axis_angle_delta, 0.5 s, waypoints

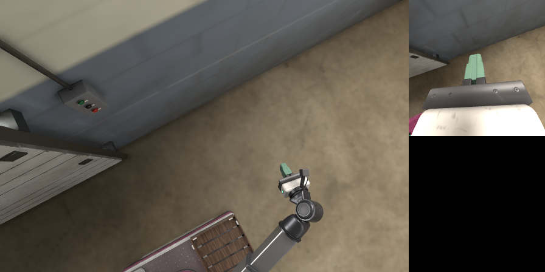R 647 469 1133, 11 83 -55, 98 -17 -5, 0. Camera 369 610 2248, 6 10 -99, 88 -47 1

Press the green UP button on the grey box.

position: -17.1 10.0 5.2; rotation: 0.24 -0.86 0.44 20.8
